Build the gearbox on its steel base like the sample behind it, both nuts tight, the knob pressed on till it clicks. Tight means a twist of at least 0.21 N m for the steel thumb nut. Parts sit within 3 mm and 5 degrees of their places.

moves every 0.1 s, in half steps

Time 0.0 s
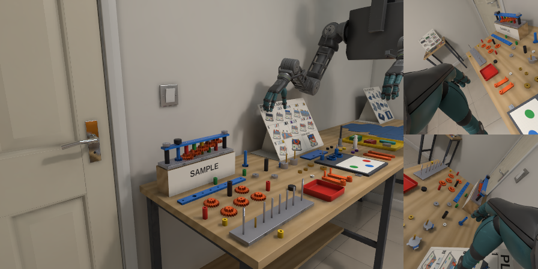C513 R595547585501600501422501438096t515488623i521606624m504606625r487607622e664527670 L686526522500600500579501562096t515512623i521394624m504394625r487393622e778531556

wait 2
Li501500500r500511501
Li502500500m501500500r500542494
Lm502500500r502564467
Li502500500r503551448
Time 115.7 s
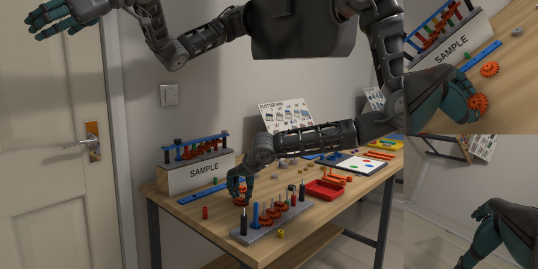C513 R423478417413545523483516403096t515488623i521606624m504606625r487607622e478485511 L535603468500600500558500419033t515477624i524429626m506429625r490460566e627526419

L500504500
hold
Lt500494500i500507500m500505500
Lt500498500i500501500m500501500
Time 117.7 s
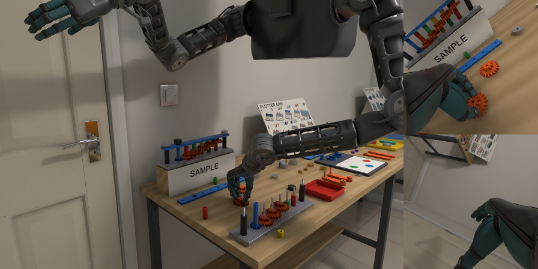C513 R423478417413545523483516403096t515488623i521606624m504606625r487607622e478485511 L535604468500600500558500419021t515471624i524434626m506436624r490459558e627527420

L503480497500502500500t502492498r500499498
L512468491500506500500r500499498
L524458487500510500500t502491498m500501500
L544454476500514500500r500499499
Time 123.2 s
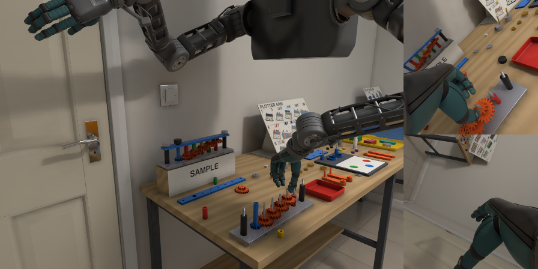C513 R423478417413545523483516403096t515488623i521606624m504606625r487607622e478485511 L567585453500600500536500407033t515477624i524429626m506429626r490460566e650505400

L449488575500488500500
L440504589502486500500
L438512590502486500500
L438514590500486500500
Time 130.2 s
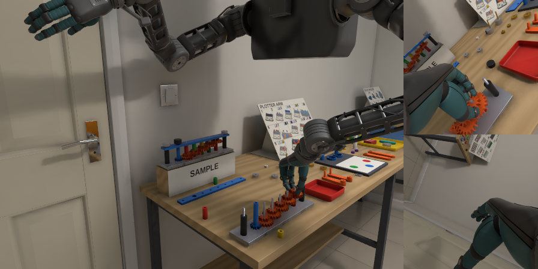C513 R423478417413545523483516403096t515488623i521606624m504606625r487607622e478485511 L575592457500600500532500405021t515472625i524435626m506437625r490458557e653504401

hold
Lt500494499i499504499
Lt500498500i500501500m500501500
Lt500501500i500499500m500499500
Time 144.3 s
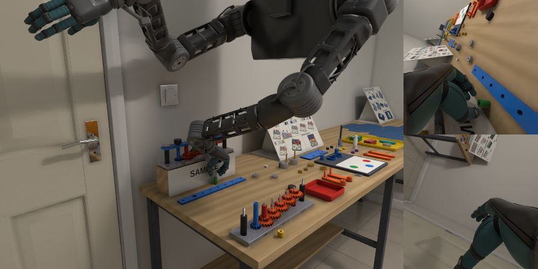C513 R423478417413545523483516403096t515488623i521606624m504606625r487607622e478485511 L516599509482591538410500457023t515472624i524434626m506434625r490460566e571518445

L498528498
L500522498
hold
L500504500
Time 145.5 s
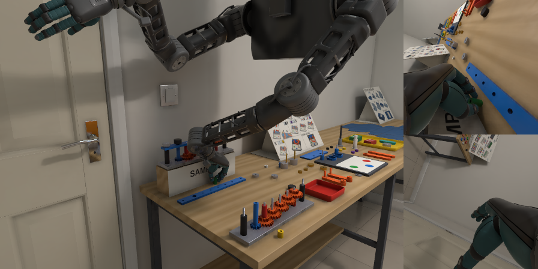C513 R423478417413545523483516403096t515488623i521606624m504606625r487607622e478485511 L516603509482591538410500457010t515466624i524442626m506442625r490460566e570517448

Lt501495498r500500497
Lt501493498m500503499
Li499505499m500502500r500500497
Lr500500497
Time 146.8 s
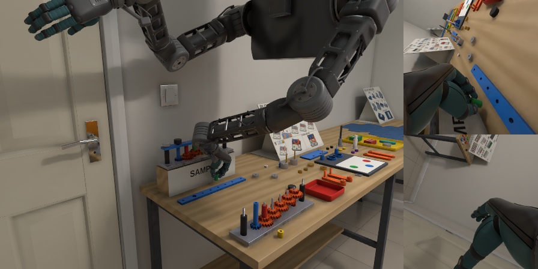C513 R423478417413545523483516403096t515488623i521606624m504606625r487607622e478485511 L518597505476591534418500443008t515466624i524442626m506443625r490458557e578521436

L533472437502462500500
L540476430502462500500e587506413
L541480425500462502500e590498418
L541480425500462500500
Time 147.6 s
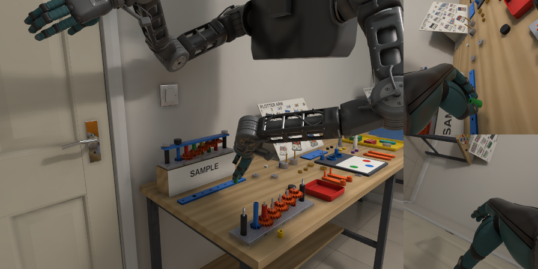C513 R423478417413545523483516403096t515488623i521606624m504606625r487607622e478485511 L534588475461591516460500408008t515466624i524442626m506443625r490458557e615519407

L541480425500462500500
L541482425500460500500
L541482425500462500500
L539480426500462500500
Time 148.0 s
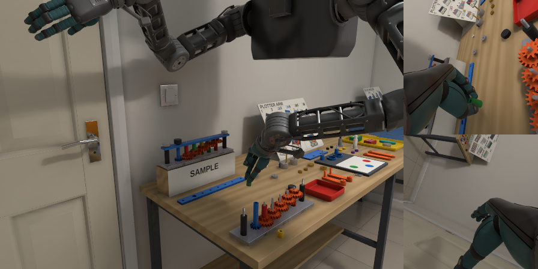C513 R423478417413545523483516403096t515488623i521606624m504606625r487607622e478485511 L542584459458591505487500401008t515466624i524442626m506443625r490458557e634512400

L537480426500462500500
L537484428500462502500
L537490436500462502500
L531500448500462500500
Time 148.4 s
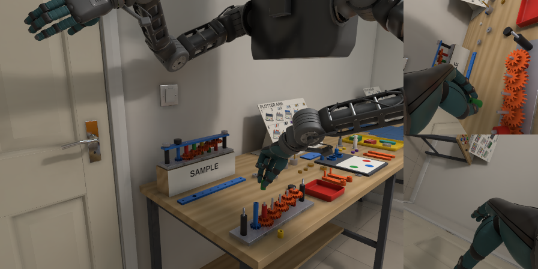C513 R423478417413545523483516403096t515488623i521606624m504606625r487607622e478485511 L550580444458591494515500401008t515466624i524442626m506443625r490458557e649502396

L520508463500466500500
L511516477500476500500
L506516490500486500500
hold
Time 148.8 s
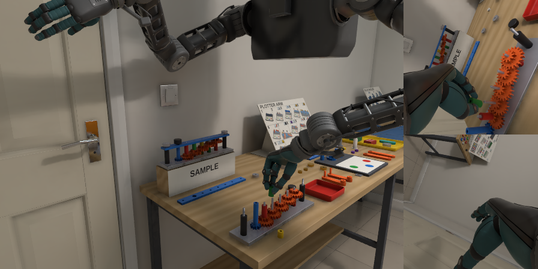C513 R423478417413545523483516403096t515488623i521606624m504606625r487607622e478485511 L553582439460591486533500406008t515466624i524442626m506443625r490458557e654499397

hold
hold
L502500500506500492500
L504500499515500486500
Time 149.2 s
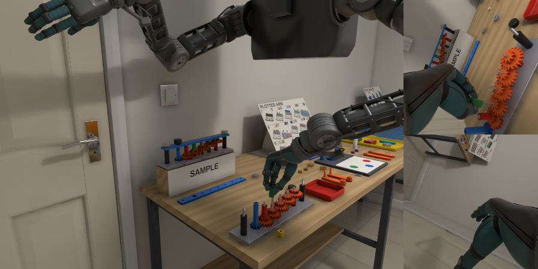C513 R423478417413545523483516403096t515488623i521606624m504606625r487607622e478485511 L554583439462592487534501406008t515466624i524442626m506443625r490458557e654499397

hold
L502500500505500497500
hold
hold
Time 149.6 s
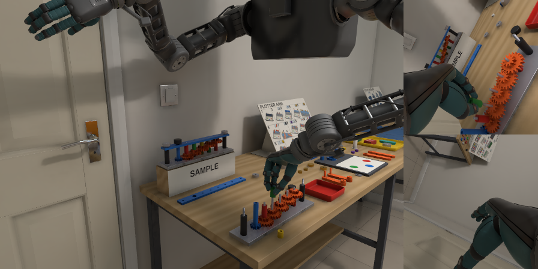C513 R423478417413545523483516403096t515488623i521606624m504606625r487607622e478485511 L554583439466594493534505406008t515466624i524442626m506443625r490458557e653499396

L500502500502500498500
L500506500505500497500
L500508500
L500510500
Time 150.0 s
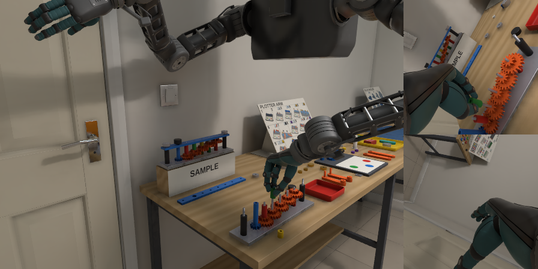C513 R423478417413545523483516403096t515488623i521606624m504606625r487607622e478485511 L554584439467594495534507406008t515466624i524442626m506443625r490458557e652499396

L500512502
L500512500
hold
hold
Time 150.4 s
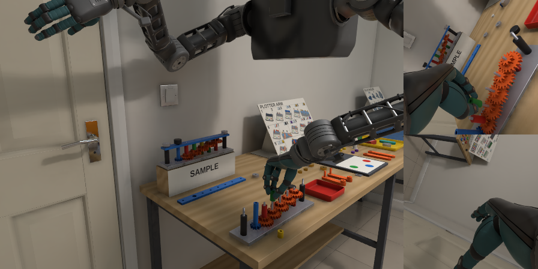C513 R423478417413545523483516403096t515488623i521606624m504606625r487607622e478485511 L554586439467594495534507406008t515466624i524442626m506443624r490458557e652500396

hold
L500512500500500498500
L500524500
L500530500
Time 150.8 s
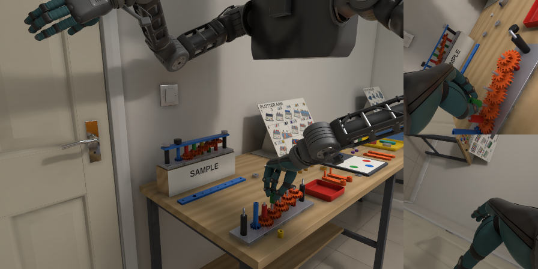C513 R423478417413545523483516403096t515488623i521606624m504606625r487607622e478485511 L554588439468595495534506406008t515466624i524442626m506443624r490458557e651502397

L502528500
L502522500
L502514500
L502506500
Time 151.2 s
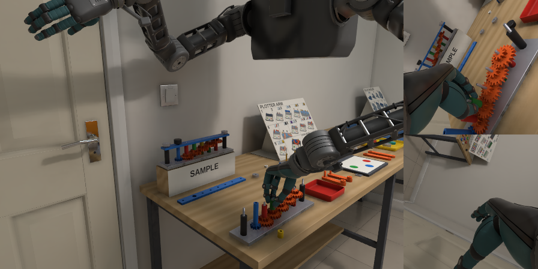C513 R423478417413545523483516403096t515488623i521606624m504606625r487607622e478485511 L554593439468595495534506406008t515465624i524442626m506443625r490458557e650504398

hold
hold
Lt501497499i500503499m500501499
Lt501500500i500501500m500501500
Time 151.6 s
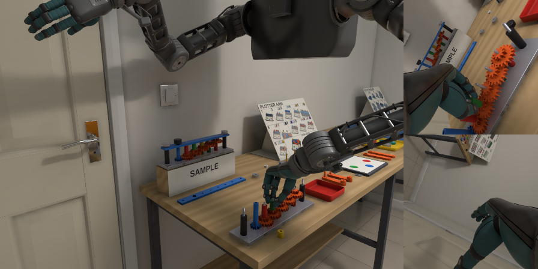C513 R423478417413545523483516403096t515488623i521606624m504606625r487607622e478485511 L554593439468595495534506406008t515466624i524442626m506443624r490458557e650504398

Lt500502500i500498500m500498500
Lt500504500i500496500m500496500
Lt500504500i499496500m500496500
Lt500502500m500497500
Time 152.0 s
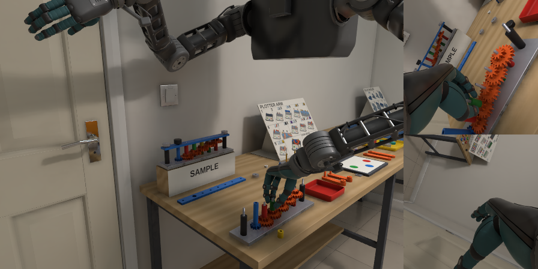C513 R423478417413545523483516403096t515488623i521606624m504606625r487607622e478485511 L555593439468595495534506406016t515470624i524438626m506439625r490458557e650504398

Li500497500r500500501
Li500498499m500499500r500501505
L498498500i500499499m500499500r500502506
Lr500501506
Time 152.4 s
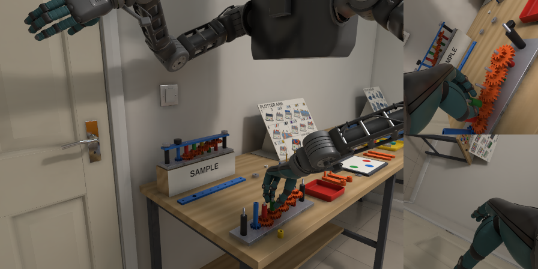C513 R423478417413545523483516403096t515488623i521606624m504606625r487607622e478485511 L554593439468595495534506406018t515470624i523436625m506438625r490460562e650504398

L500496502496500499500i500501500r500500504
L500492502491496496500r500500503
L498488502489496496500e498494492
L498486500m500499501
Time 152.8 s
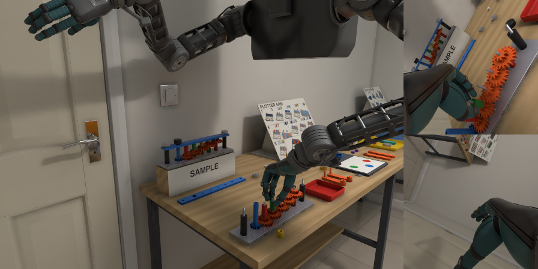C513 R423478417413545523483516403096t515488623i521606624m504606625r487607622e478485511 L554591439470595489536500407018t515470624i523437625m506437625r490460566e650503398

L498482500
L500476500
L499474496500506498500
L500474492501520494500
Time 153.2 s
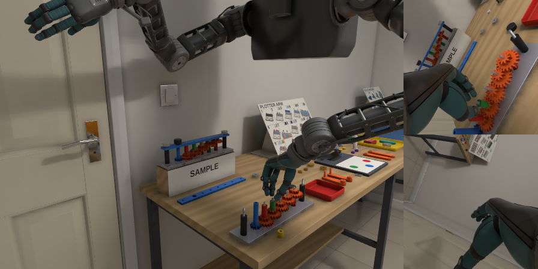C513 R423478417413545523483516403096t515488623i521606624m504606625r487607622e478485511 L554586438471595489533499406018t515470624i523437625m506436626r490460566e650501396

L499478486502532491500t500503500i500497500m500498500
L498486480502538491500
L499494476502538491500t500502500
L498500474502538489500
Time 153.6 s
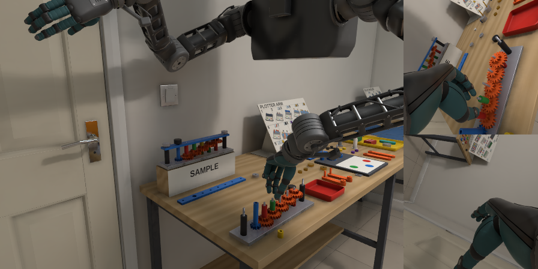C513 R423478417413545523483516403096t515488623i521606624m504606625r487607622e478485511 L555584435475597498507499400023t515472624i523434625m506434626r490460566e645500393

L500502471502536489500
L498506474500536490500
L500508473498538490500
L498510474498538490500
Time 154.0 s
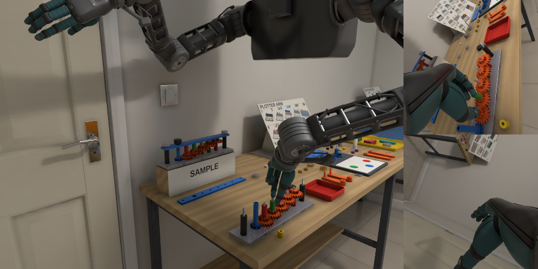C513 R423478417413545523483516403096t515488623i521606624m504606625r487607622e478485511 L555585429482598503479500402023t515472624i523434625m506434626r490460566e636502392

L498510474498538490500
L499512478498536490500
L499514478496536491500
L500518480494538491500
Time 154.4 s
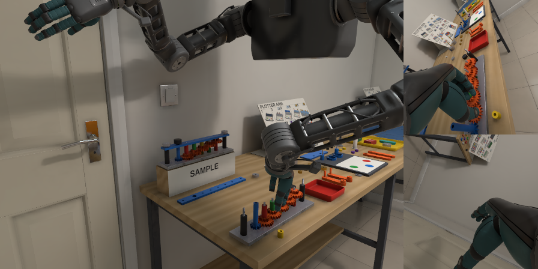C513 R423478417413545523483516403096t515488623i521606624m504606625r487607622e478485511 L555588424490599505454500411023t515472624i523434625m506434626r490460566e626504391

L498518482494538491500
L498520484494538491500
L499522486494538491500
L500524490492536494500
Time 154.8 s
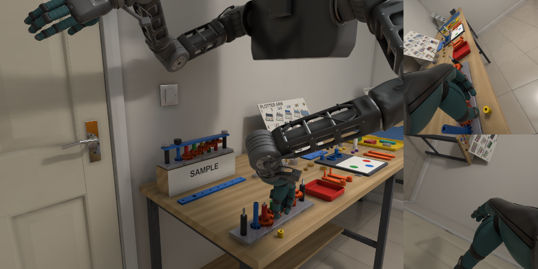C513 R423478417413545523483516403096t515488623i521606624m504606625r487607622e478485511 L555592420497600503432500427023t515472624i523434625m506434626r490460566e616506393

L499526494493532495500
L499526496495524495500
L499522496497516497500
L500518498498508498500
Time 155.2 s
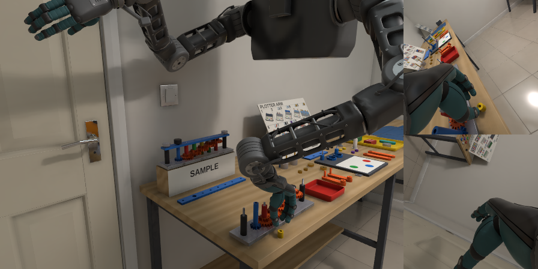C513 R423478417413545523483516403096t515488623i521606624m504606625r487607622e478485511 L555597419500600500421500439023t515472624i523434625m506434626r490460566e610508395

L502516500
L500512502
L500506500
hold
hold
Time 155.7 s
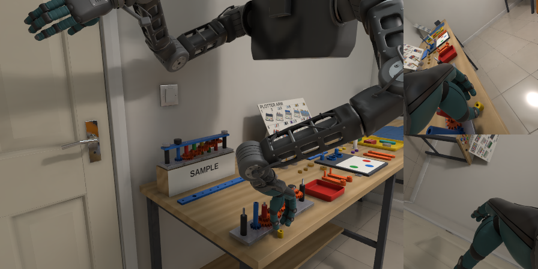C513 R423478417413545523483516403096t515488623i521606624m504606625r487607622e477485511 L555599419500600500421500439023t515472624i523434625m506434626r490460566e609509396

hold
L500514500
L498526500
L498528500
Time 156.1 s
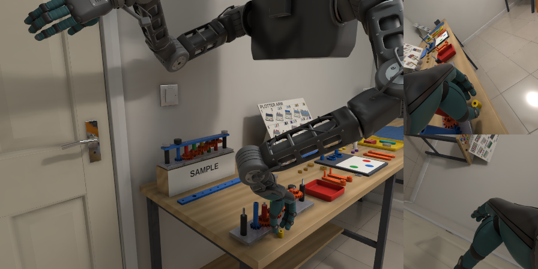C513 R423478417413545523483516403096t515488623i521606624m504606625r487607622e477485511 L555603419500600500421500439023t515472624i523434625m506434626r490460566e608510397

L500520500
L502512500
hold
hold
Lt500495500i500505500m500506500
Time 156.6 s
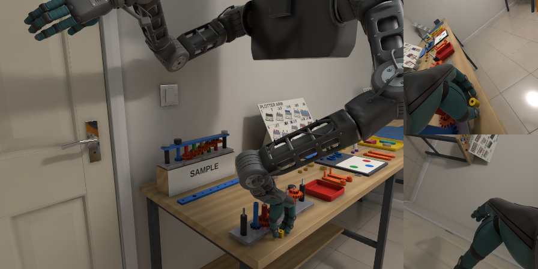C513 R423478417413545523483516403096t515488623i521606624m504606625r487607622e477485511 L555605419500600500421500439023t515472624i523434625m506434626r490460566e607511399

hold
Lt500495500i500505500m500506499
L500502500t500496500i500505500m500504499
Lt500496500
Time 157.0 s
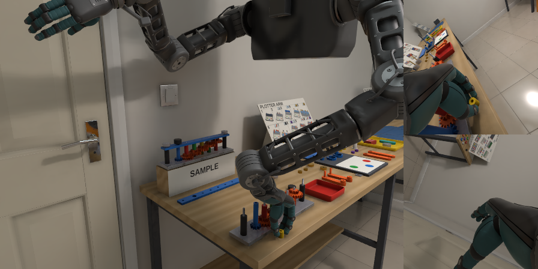C513 R423478417413545523483516403096t515488623i521606624m504606625r487607622e477485511 L555605419500600500421500439011t515467624i523440626m506441625r490460566e607511399

L500500500t501497499i500502499m500502499
Lt501496499i500502499r500500497
Lt501495499i500503499m500503500
Li499504499m500503500r500500497
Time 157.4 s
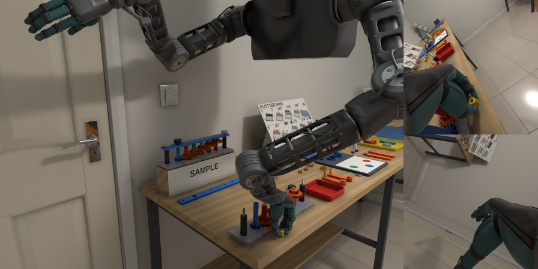C513 R423478417413545523483516403096t515488623i521606624m504606625r487607622e477485511 L555605419500600500421500439009t515465624i524440625m506443625r490460564e607511399

Lr500500497
Li499504499
Lr500499498
hold
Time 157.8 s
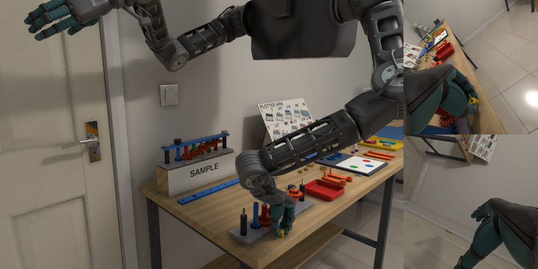C513 R423478417413545523483516403096t515488623i521606624m504606625r487607622e477485511 L555605419500600500421500439008t515465625i524441626m506444625r490459561e607511399

L500496500
L500492500
L500486500
L500482500
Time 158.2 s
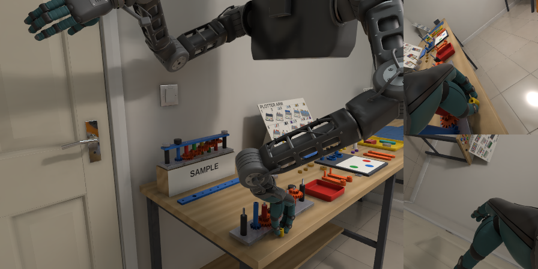C513 R423478417413545523483516403096t515488623i521606624m504606625r487607622e477485511 L555603419500600500421500439008t515465625i524441626m506444625r490459560e607510398

L500474500500496500500e507486486
L500468502500490500500
L501466504500482500500
L502466508500474500500
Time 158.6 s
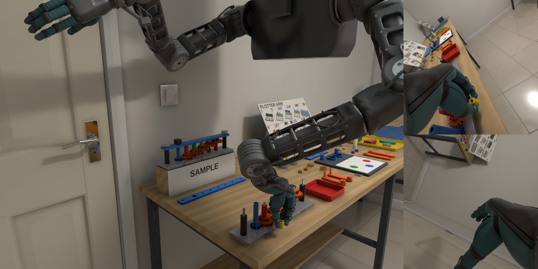C513 R423478417413545523483516403096t515488623i521606624m504606625r487607622e478485511 L555597420500600499425500434008t515465625i524441626m506444625r490459560e610508395

L503466514502468500500
L503466516502464500500
L504470520500462500500
L505472523500462500500
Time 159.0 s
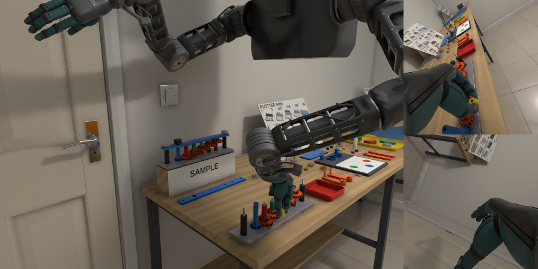C513 R423478417413545523483516403096t515488623i521606624m504606625r487607622e478485511 L555590423500600500444500417008t515465625i524441626m507444625r490459560e618506393

L508476527502462500500
L508478529500462500500
L507480531500464500500
L507482531500464500500
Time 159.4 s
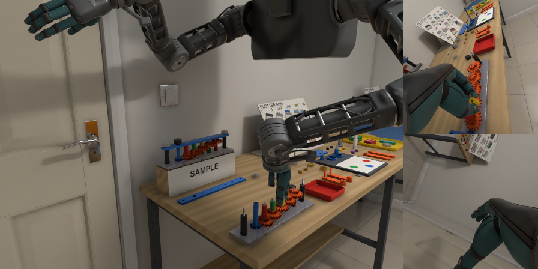C513 R423478417413545523483516403096t515488623i521606624m504606625r487607622e478485511 L557585429500600499468499405008t515465625i524441626m507444625r490459560e626505392

L507486533502464500500
L509488533502462500500
L508490535500462500500
L510492535500462500500
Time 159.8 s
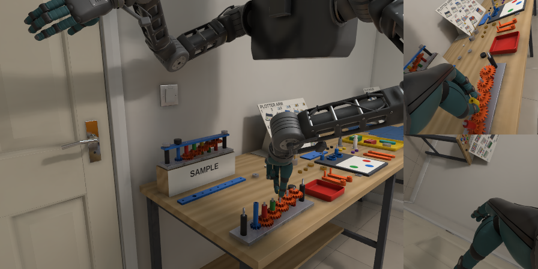C513 R423478417413545523483516403096t515488623i521606624m504606625r487607622e478485511 L559583436501600500495500400008t515465625i524441626m507444625r490459560e634504393

L508496535500464502500e535490500
L507498533500464502500
L508504527500464500500
L506510519500464500500
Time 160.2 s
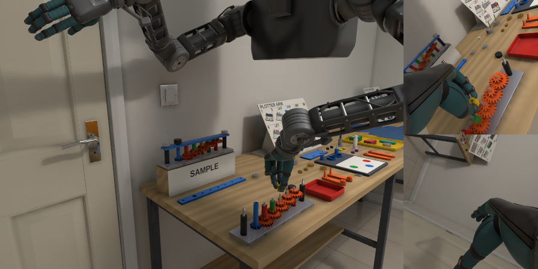C513 R423478417413545523483516403096t515488623i521606624m504606625r487607622e478485511 L560582443500600500521500402008t515465625i524441626m507444625r490459560e641502393

L504512509500474500500
L501510506500488502500
L498506502500496502500
hold
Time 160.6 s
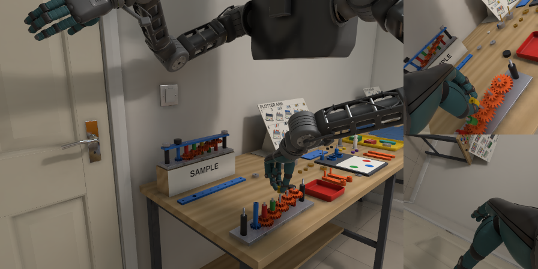C513 R423478417413545523483516403096t515488623i521606624m504606625r487607622e478485511 L561585445500600500533500406008t515465625i524441626m507444625r490459560e644503394

hold
hold
L500504500
L502506500
L502510500
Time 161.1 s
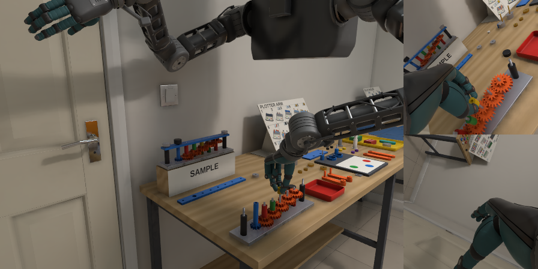C513 R423478417413545523483516403096t515488623i521606624m504606625r487607622e478485511 L561585445500600500534500406008t515465625i524441626m507444625r490459560e644503395

L500510500
L500512500
L500510500
L500506500
